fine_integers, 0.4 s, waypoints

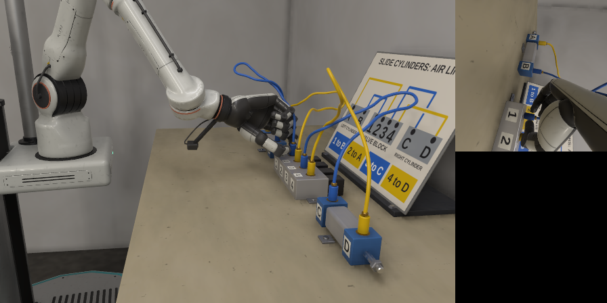R 637 -342 64, 68 -55 -49, 67 73 11, 9, tips 24 45 155, 25 89 157, 9 61 105, -14 56 98, -30 56 85. Base. Camera 244 -1207 332, 24 93 -28, 97 -25 0
63654,-34210,6385,8226,19336,-3374,941,2424,4459,15485,2482,8916,15663,886,6145,10521,-1404,5569,9808,-3016,5559,8500,0,0,0

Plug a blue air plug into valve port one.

59595,-30897,8108,8229,19352,-3388,920,2440,4491,15416,2458,8812,15654,868,6139,10529,-1405,5585,9559,-2989,5562,8483,12,11,0
